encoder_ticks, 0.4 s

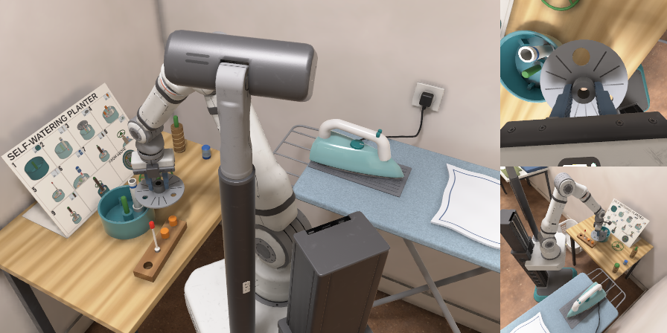R joints -26 21 122 -6 35 48, 463 181 158, 7 -3 -100, -30 -95 1, 33. Torso joints 481. Base. Camera -537 329 1107, 68 -29 -67, -40 -91 -1
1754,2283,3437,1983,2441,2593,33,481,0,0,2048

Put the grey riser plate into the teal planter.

1698,2273,3428,1966,2482,2862,0,481,0,0,2048
